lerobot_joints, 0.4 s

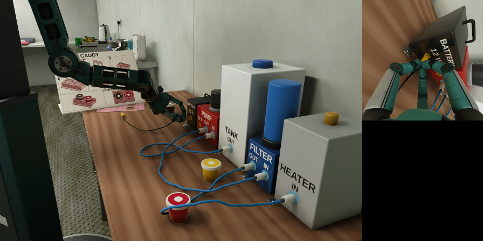R joints 48 3 77 38 -57 27, 430 -308 54, 52 -61 -59, -40 -79 46, 2, tips 0 -11 152, 6 4 150, -9 5 152. Torso joints 810. Base. Camera -573 -801 450, 84 42 -35, 44 -90 0
{"j1.pos": 47.9, "j2.pos": 2.5, "j3.pos": 77.0, "j4.pos": 37.8, "j5.pos": -57.3, "j6.pos": 26.5, "grip.pos": 2, "thumb_x.pos": 0.0, "thumb_y.pos": -10.5, "thumb_z.pos": 152.3, "index_x.pos": 6.1, "index_y.pos": 3.5, "index_z.pos": 150.0, "middle_x.pos": -9.3, "middle_y.pos": 5.4, "middle_z.pos": 152.0, "t1.pos": 810.1, "forward.pos": 0.0, "left.pos": 0.0, "turn_left.pos": 0.0}

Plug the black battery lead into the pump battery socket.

{"j1.pos": 47.8, "j2.pos": 5.1, "j3.pos": 74.5, "j4.pos": 37.9, "j5.pos": -56.8, "j6.pos": 26.4, "grip.pos": 0, "thumb_x.pos": 0.0, "thumb_y.pos": -6.4, "thumb_z.pos": 150.1, "index_x.pos": 6.5, "index_y.pos": 3.3, "index_z.pos": 150.1, "middle_x.pos": -4.3, "middle_y.pos": 2.3, "middle_z.pos": 149.9, "t1.pos": 810.1, "forward.pos": 0.1, "left.pos": 0.0, "turn_left.pos": 0.0}
